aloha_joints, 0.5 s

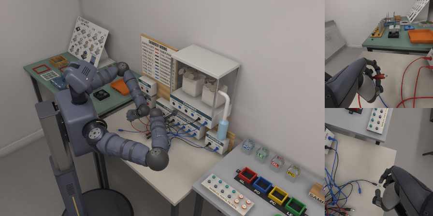R joints 112 63 -106 132 -87 83 -16, 415 -200 1030, 18 60 -78, 0 -79 -61, 9, tips 18 30 106, 18 64 108, 7 43 74, -10 40 66, -22 39 60. L joints 98 14 -122 105 -80 104 55, 415 171 916, 33 36 -87, 73 -68 0, 0, tips 16 -38 104, 23 -58 108, 6 -45 62, -10 -44 56, -22 -43 50. Torso joints 702. Base. Camera -143 -1209 2133, 39 69 -61, 88 -48 1
[1.714, 0.237, -2.128, 1.835, -1.396, 1.813, 0.952, 0.00, 0.016, -0.038, 0.104, 0.023, -0.058, 0.108, 0.006, -0.045, 0.062, -0.010, -0.044, 0.056, -0.022, -0.043, 0.050, 1.961, 1.103, -1.854, 2.302, -1.526, 1.446, -0.283, 0.09, 0.018, 0.030, 0.106, 0.018, 0.064, 0.108, 0.007, 0.043, 0.074, -0.010, 0.040, 0.066, -0.022, 0.039, 0.060, 0.702, 0.000, 0.000, 0.000]

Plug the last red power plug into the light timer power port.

[2.070, 0.436, -2.158, 2.112, -1.344, 1.836, 0.684, 0.00, 0.022, -0.057, 0.093, 0.023, -0.038, 0.094, 0.006, -0.045, 0.062, -0.010, -0.044, 0.056, -0.021, -0.042, 0.051, 1.960, 1.101, -1.855, 2.302, -1.527, 1.446, -0.280, 0.10, 0.017, 0.030, 0.106, 0.017, 0.064, 0.108, 0.007, 0.043, 0.074, -0.010, 0.040, 0.066, -0.021, 0.039, 0.059, 0.702, 0.000, 0.000, 0.000]
